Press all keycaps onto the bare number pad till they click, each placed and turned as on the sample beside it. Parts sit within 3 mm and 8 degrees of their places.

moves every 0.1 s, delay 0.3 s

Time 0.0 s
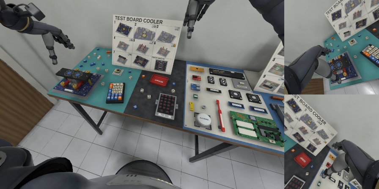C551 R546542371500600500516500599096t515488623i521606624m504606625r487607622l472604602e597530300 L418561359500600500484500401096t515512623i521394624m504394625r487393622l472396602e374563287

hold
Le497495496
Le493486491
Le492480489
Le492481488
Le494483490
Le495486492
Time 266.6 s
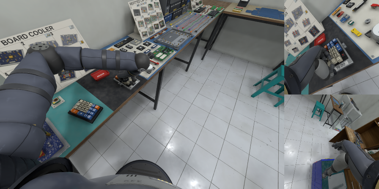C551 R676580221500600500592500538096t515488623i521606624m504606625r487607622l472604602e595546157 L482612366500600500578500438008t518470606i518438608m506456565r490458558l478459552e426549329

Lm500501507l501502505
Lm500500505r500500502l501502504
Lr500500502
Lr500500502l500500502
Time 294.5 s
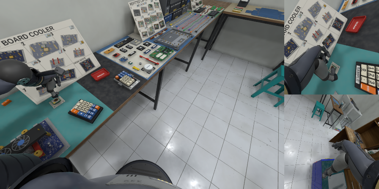C551 R676580221500600500592500538096t515488623i521606624m504606625r487607622l472604602e595546157 L397599338490599497528500404026t516482606i516425608m506457574r490460566l479461560e363554248

L440500473500514503500e513508464
L440500476500514503500e510506475
L443501484500514503500e504504491
L446500495500513502500e498503506
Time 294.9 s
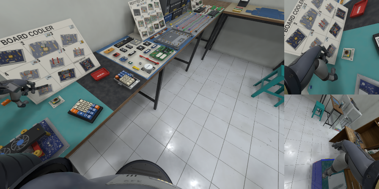C551 R675580221500600500592500538096t515488623i521606624m504606625r487607622l472604602e595546157 L371598326486599498508499400026t516482606i516425608m506457574r490460566l479461560e367560224

L450501511500512501500e491500525
L453503523500512501500e487497539
L456509530500512501500
L460516531499511501500
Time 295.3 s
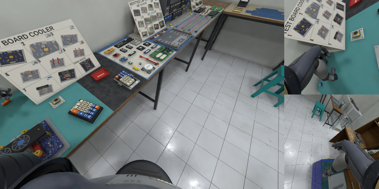C551 R676580221500600500592500538096t515488623i521606624m504606625r487607622l472604602e595547157 L346599320483599502488500401026t516482606i516425608m506457574r490460566l479461560e369562220

L468520526500509501500
L476520519500508501500
L484516511500505501500
L491509506500503501500
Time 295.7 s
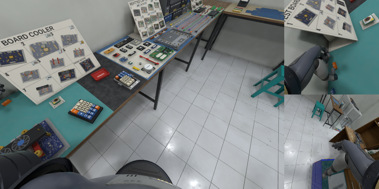C551 R676580221500600500592500538096t515488623i521606624m504606625r487607622l472604602e595547157 L328603331484599505471500404026t516482606i516425608m506457574r490460566l479461560e364560239

L496504502
hold
hold
hold
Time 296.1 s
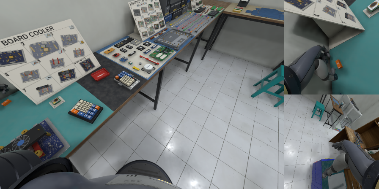C551 R676580221500600500592500538096t515488623i521606624m504606625r487607622l472604602e595547157 L320609337484599506463500407026t516482606i516425608m506457574r490460566l479461560e364557251

hold
L500508499500499500500
L500517499
L500522499501499500500
L500521500501499500500t501496500i501504500
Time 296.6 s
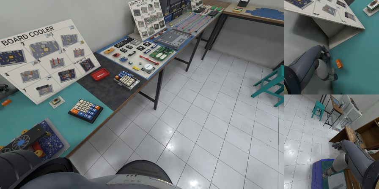C551 R676581221500600500592500538096t515488623i521606624m504606625r487607622l472604602e595547157 L320610337484598506463500407026t516482606i516425608m506457574r490460566l479461560e363557251

L501516499i501505500
L501509500t501496500i501505500
L500504500i500505500
Li500505500
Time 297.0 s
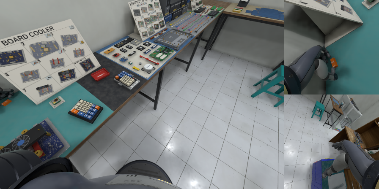C551 R676580221500600500592500538096t515488623i521606624m504606625r487607622l472604602e595547157 L320619337484598507464500407023t516480607i517427608m506457574r490460566l479461560e364557251

Lt499502500i500501500
Lt499499499i500502499m500500498r500499498l500500498
Lt500498499m500500497r500500497l501500497
Lt501495499i501504499m500500497r500500497
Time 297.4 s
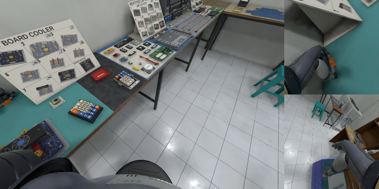C551 R676581221500600500592500538096t515488623i521606624m504606625r487607622l472604602e595547157 L320620337484598507464500407019t517478607i517431608m506457574r490460566l479461560e363558252

Lm500500497r500500497l501499497
L500498500i501505499m500500497r500500497
L500496500t500497499m500500497r500500497l500500498
L500491500m500500497r500500497l500500498
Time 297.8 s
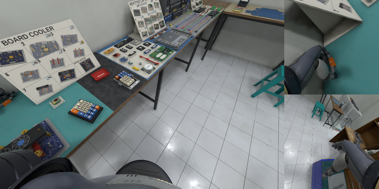C551 R676581221500600500592500538096t515488623i521606624m504606625r487607622l472604602e595547157 L320620337484598507464500407019t517477606i517431608m506457571r490460563l479461557e364558252

L501485500
L503479498m500499498r500499498l500499498
L507476495
L519476485e502509471
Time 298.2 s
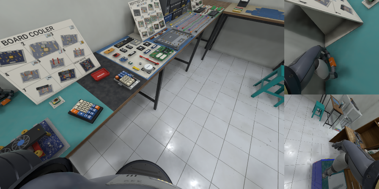C551 R676580221500600500592500538096t515488623i521606624m504606625r487607622l472604602e595547157 L320617337484598507464500407018t517477607i517431608m506457567r490460560l479460554e364557251

L531478475m500500499r500499499l500499499e505513457
L539485468e508511451
L544494467e511509452
L547500474e512507459
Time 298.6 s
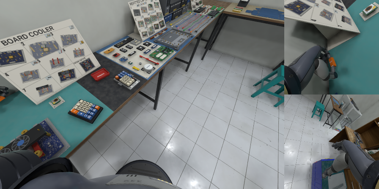C551 R676580221500600500592500538096t515488623i521606624m504606625r487607622l472604602e595546157 L326607332483598507464500407019t517477607i517431608m506456565r490459558l478459552e364559244

L549501484e511503468
L553501497e507500481
L557500508e502497494
L559501518e496493508
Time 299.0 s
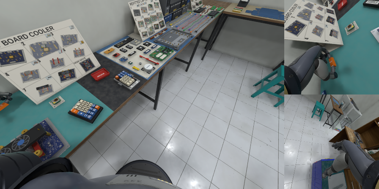C551 R675580221500600500592500538096t515488623i521606624m504606625r487607622l472604602e595546157 L344605320483598507464500407019t517477607i517431608m506456565r490458558l478459552e368563224

L560501524499498499500e492492518
L560501527499492499500e490493527
L559500528500485499500e489492536
L559500527501481500500e488488545
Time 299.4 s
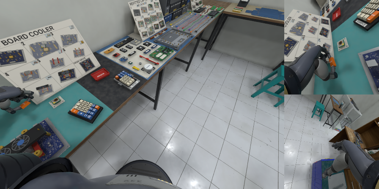C551 R675580221500600500592500538096t515488623i521606624m504606625r487607622l472604602e595546157 L369604324483598506465500407019t517477607i517431608m506456565r490458558l478459552e369561220

L560500527501481500500e490487559
L560499527500481499500e494484572
L558499528500480499500
L558500528500480500500
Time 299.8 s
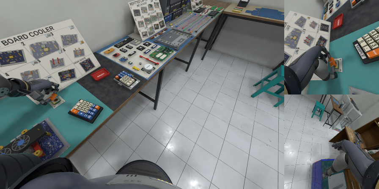C551 R676580221500600500592500538096t515488623i521606624m504606625r487607622l472604602e595547157 L395605336482598502485500401019t517477607i517431608m506456565r490458558l478459552e365558235

L559500527501480500500
L560500527501480500500
L560500527500481500500e550481584
L560499527500481499500e560483575
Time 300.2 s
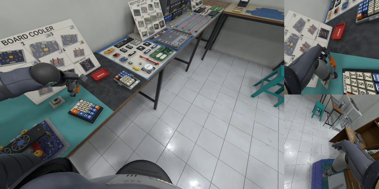C551 R676580221500600500592500538096t515488623i521606624m504606625r487607622l472604602e595547157 L420605347482598497514500401019t517477607i517431608m506456565r490458558l478459552e366549270

L560499527500481499500
L560500527500481500500
L560500527500482500500
L559501526501482500500
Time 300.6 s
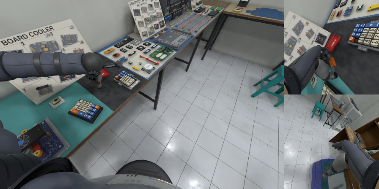C551 R675580221500600500592500538096t515488623i521606624m504606625r487607622l472604602e595546157 L445605358484598493542500409019t517477607i517431608m506456565r490458558l478459552e386541305

L556503525501483500500e570505527
L548507521500485500500e562506518
L538510517500488500500
L526511512501491499500
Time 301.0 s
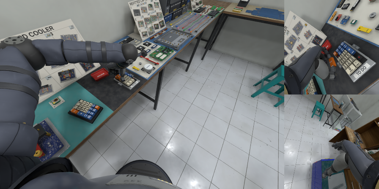C551 R675580221500600500592500538096t515488623i521606624m504606625r487607622l472604602e595546157 L474606371486598488567500426019t517477607i517431608m506456565r490458558l478459552e424543328

L517510508501493499500
L508506504
hold
hold
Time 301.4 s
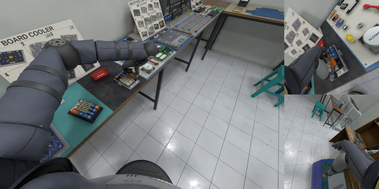C551 R675581221500600500592500538096t515488623i521606624m504606625r487607622l472604602e595546157 L486610376489598486577500436019t517477607i517431608m506456565r490458558l478459552e438546331

hold
hold
hold
L500501500
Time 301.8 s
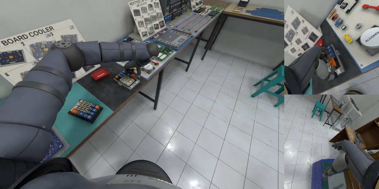C551 R675581221500600500592500538096t515488623i521606624m504606625r487607622l472604602e595547157 L487611376489598486578500438019t517477607i517431608m506456565r490458558l478459552e442548331

L499503500
L499505500
L499505500
L500504500
Lt499498499i500504498
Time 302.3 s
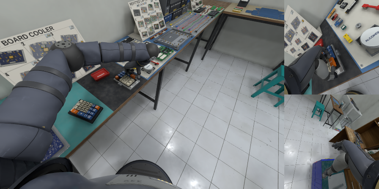C551 R675581221500600500592500538096t515488623i521606624m504606625r487607622l472604602e595547157 L487611377489598486578500438019t517477607i517431608m506456565r490458558l478459552e442548331

Lt500499500i500501500
L500501500t500501500i500499500
Lt500502500i500498500
hold
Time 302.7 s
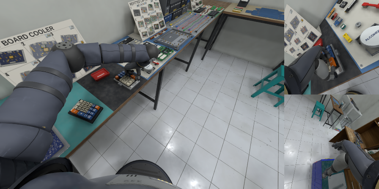C551 R676581221500600500592500538096t515488623i521606624m504606625r487607622l472604602e595547157 L487613377489598486578500438019t517477607i517431608m506456565r490458558l478459552e442549331

hold
Lt500503500i500495501
L500497500t499504500i499493501m500501504r500500503l500500502
L501494499501500498500t499502499i499492500m500500506r500500504l500501503
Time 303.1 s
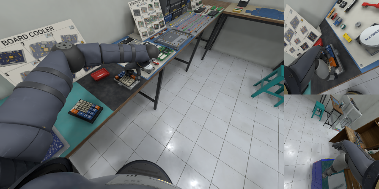C551 R675581221500600500592500538096t515488623i521606624m504606625r487607622l472604602e595547157 L487613376489598486578500438021t517479607i517430608m506456565r490458558l478459552e442549331

L510493491502500487500i499497499m500500506r500501503
L517494483504499478500i500501500m500500505r500500502l501502504
L512495486503499483500i500502500m500500504r500500502
L504498494501499493500l501501503
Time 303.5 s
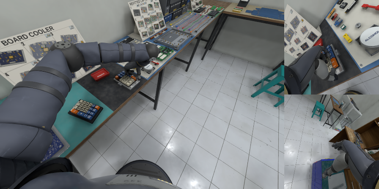C551 R675581221500600500592500538096t515488623i521606624m504606625r487607622l472604602e595546157 L488611376492599487578498438028t516482607i516423608m506456569r490459561l478459554e441548331

Lr500500502l500500502
Lr499500502l500500502
hold
Lr500500502
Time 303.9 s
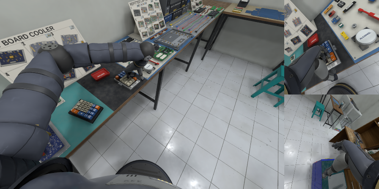C551 R676580221500600500592500538096t515488623i521606624m504606625r487607622l472604602e595546157 L493610371512599491577485438027t516482606i516424608m506456574r490459563l479461558e433549330

Lr500501501
Lr500501501
hold
L501503500
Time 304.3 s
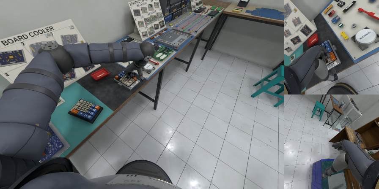C551 R676580221500600500592500538096t515488623i521606624m504606625r487607622l472604602e595546157 L493610371512599490577485438027t516482606i516424608m506456574r490459565l479461559e433549330

L501508499e502500501
L501511499
L501512500500501500500
L501515499
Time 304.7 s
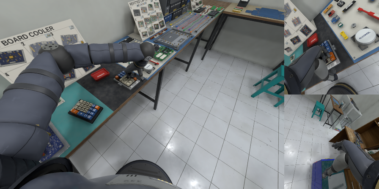C551 R676581221500600500592500538096t515488623i521606624m504606625r487607622l472604602e595546157 L493611371512599490577485438027t516482606i516424608m506456574r490460566l479461559e433550330

L502518498
L502518498i499498504
hold
Li499498506
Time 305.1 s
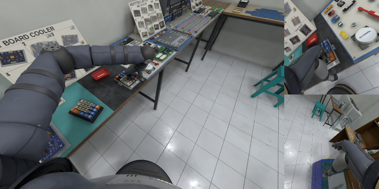C551 R676581221500600500592500538096t515488623i521606624m504606625r487607622l472604602e595547158 L493613372511599493577487438026t516482606i517426604m506456574r490460566l479461559e434550331

Li499497507
L503513499i498497508
L502503499i498497508
L499492501496501499500t500497500i499501505
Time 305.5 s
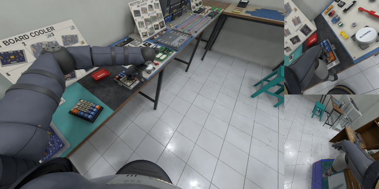C551 R676581221500600500592500538096t515488623i521606624m504606625r487607622l472604602e595547158 L493613373510599494578488438026t516482606i517426604m506456574r490460566l479461559e434551331

L486487504502502505500t501490500i500505501
L473483505508504510500i501507498
L466479497507507508500t501498500i501507498e472480493
L462478489502510503500i501505499
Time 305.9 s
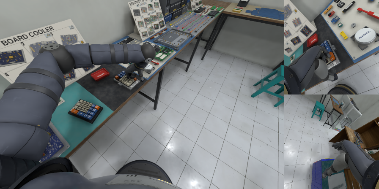C551 R675581220500600500592500538096t515488623i521606624m504606625r487607622l472604602e595546157 L491610372507600494577490437022t516478606i516426610m506456574r490460566l479461559e432548330

L454480483499513502500t500501500
L446484480498515502500t500498500
L441491478497516504500t500499500
L441496477496516505500t500498499i500503498m500500499r500500499l500500499e443497462
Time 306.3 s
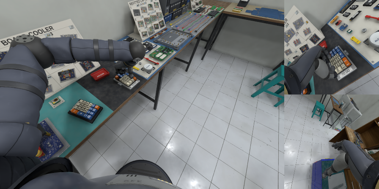C551 R675580221500600500592500538096t515488623i521606624m504606625r487607622l472604602e595546157 L477602370500600500569500428016t517476606i517433608m506456574r490460566l479461559e422542328

L442499477496515506500t500498500i500500499m500500501r500500501l501500500e446498457
L442500478496515506500i500502499m500500499r500500499
L441501478496515507500i500499501m500500501r500500501l500500501
L440500477497516507500
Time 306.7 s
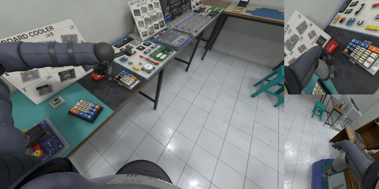C551 R676580221500600500592500538096t515488623i521606624m504606625r487607622l472604602e595547157 L452598361493600496550500414013t517473606i518435607m506456574r490460565l479461559e396540314

L441500476498516507500
L441500476498515507500
L441501477498515507500
L441501477499516507500
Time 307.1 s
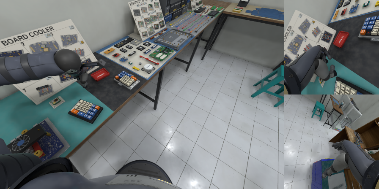C551 R676581221500600500592500538096t515488623i521606624m504606625r487607622l472604602e595547157 L426599351482598495529500404012t517472606i518434608m506456574r490460566l479461560e375543290

L441501476499516507500e493523426
L441500475500516507500e501524428
L441500476500516507500e507521435
L440500476500516508500e511514441
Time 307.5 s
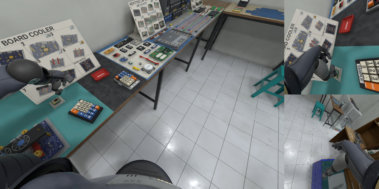C551 R676581221500600500592500538096t515488623i521606624m504606625r487607622l472604602e595547157 L400599341472596498506500400012t517472606i518434608m506456574r490460566l478461560e364551259

L440501476501515508500e514511450
L441501476502514508500e514505457
L442501476502509507500e513505467
L443500477501504507500e510503477
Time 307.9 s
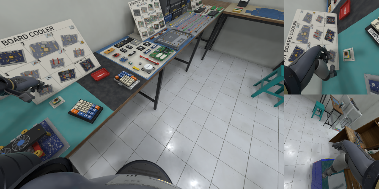C551 R676581221500600500592500538096t515488623i521606624m504606625r487607622l472604602e595547157 L374599331462592507483500401012t517472606i518434608m506456574r490460566l478461560e366560231

L446500479501501506500e508502484
L447501480501500505500e506502489
L445500480e503502495
L442501479e500504501
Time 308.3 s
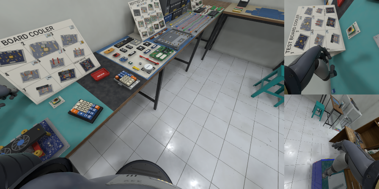C551 R676580221500600500592500538096t515488623i521606624m504606625r487607622l472604602e595546157 L349598322454588513472500404012t517472606i518434608m506456574r490460566l478461560e371562215

L440500481e497505508
L439501487e492502518
L444507504e487501532
L453514519
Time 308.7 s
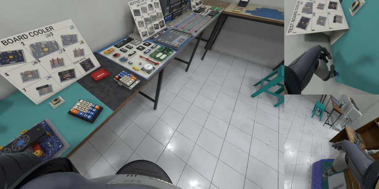C551 R675580221500600500592500538096t515488623i521606624m504606625r487607622l472604602e595546157 L324599313452587514472500404012t517472606i518434608m506456574r490460566l478461560e373563213

L468518520
L482519514
L491516507
L495510504
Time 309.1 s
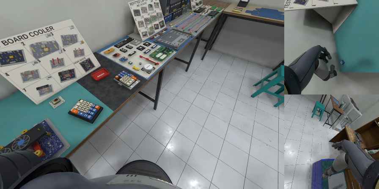C551 R676580221500600500592500538096t515488623i521606624m504606625r487607622l472604602e595546157 L302602316453587514472501404012t517472606i518434608m506456574r490460566l478461560e368564225

L498505502
hold
hold
hold
